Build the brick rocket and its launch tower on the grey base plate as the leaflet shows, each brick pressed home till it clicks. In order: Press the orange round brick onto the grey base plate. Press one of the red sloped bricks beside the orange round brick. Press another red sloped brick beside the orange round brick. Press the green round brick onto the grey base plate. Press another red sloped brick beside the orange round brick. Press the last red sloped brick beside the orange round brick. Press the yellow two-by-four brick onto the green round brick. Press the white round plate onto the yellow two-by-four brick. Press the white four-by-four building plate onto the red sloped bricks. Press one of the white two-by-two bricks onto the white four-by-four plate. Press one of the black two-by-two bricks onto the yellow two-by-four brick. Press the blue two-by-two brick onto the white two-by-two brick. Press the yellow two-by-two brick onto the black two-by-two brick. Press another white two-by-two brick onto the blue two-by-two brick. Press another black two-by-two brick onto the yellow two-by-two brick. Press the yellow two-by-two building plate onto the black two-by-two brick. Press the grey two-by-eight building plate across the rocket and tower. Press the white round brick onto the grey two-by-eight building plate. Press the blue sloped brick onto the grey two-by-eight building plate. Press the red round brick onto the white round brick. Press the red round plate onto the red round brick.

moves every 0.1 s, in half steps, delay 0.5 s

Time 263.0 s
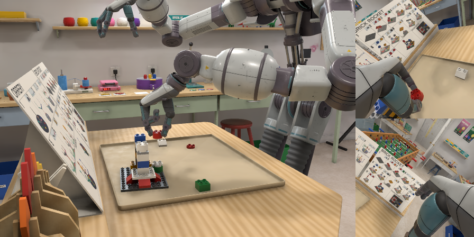C513 R437493619500600500410500456119t521486652i530630654m506630655e491492729 L482572515501600501599499483013t521466653i523421655m509444578e615529478

L485490416500476500500t504476493
L489500426498480501500
L489502436498484501500
L494510448497486500500
L494514461497488500500
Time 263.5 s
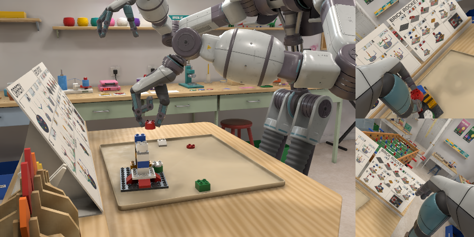C513 R437493619500600500410500456119t521486652i530630654m506630655e491492729 L479559489501600501600499506013t521466653i523421655m509444578e614522473

L497518477
L498518488500498500500
L499512496
hold
hold
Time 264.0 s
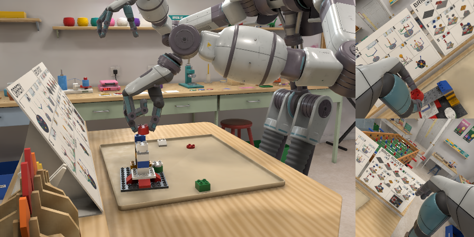C513 R437493619500600500410500456119t521486652i530630654m506630655e491492729 L476560473501600501598499522013t522466653i523421655m509444578e613521473

hold
L503502500498502501500
L503504500498506501500
L503506500
L500506500
